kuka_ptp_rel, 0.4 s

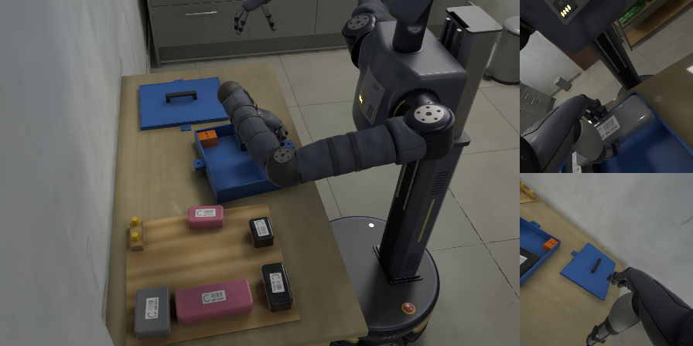R joints 64 122 -54 122 105 -57 6, 344 -491 263, 0 0 -100, 100 0 0, 96, tips 15 -12 123, 21 106 124, 4 106 125, -13 107 122, -28 104 102. L joints 77 1 -84 79 113 -96 -94, 375 -85 94, 0 0 -100, 99 11 0, 51, tips 15 -14 124, 21 -80 126, 4 -80 125, -12 -80 122, -28 -77 109. Torso joints 600. Base. Camera 595 1012 1040, -13 -72 -69, -98 17 0

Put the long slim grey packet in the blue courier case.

L: PTP_REL {A1 -3.75, A2 -0.29, A3 -2.05, A4 -1.89, A5 -3.51, A6 1.81, A7 -3.01}
L: GRIP(36.4)
